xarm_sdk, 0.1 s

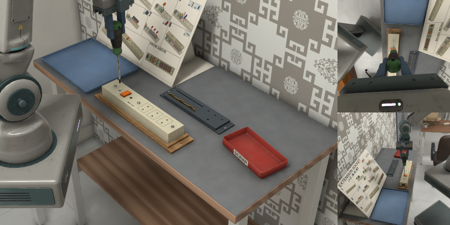R 267 336 246, 0 0 -100, 66 75 0, 31. Base. Camera 434 -976 951, -1 80 -60, 100 1 -1
arm.set_servo_cartesian([267.1, 336.1, 245.7, -179.9, -0.1, 138.8])
arm.set_gripper_position(238)
base.move(0.0, 0.0, 0.0)

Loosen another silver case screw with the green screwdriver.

arm.set_servo_cartesian([275.3, 327.4, 246.0, -180.0, 0.2, 109.6])
arm.set_gripper_position(167)
base.move(-0.1, 0.0, 0.0)
